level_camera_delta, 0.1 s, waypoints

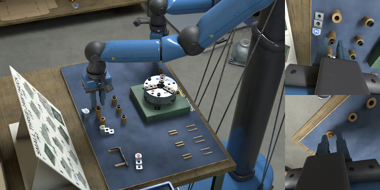R 100 1186 1610, 0 100 -1, -15 -1 -99, 20. L -120 1163 1273, 0 100 0, 93 0 36, 22. Base. Camera 1250, 2 66 75, 100 -4 0

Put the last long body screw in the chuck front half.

R499514507501500500500 L499502501500500501500 B500500500
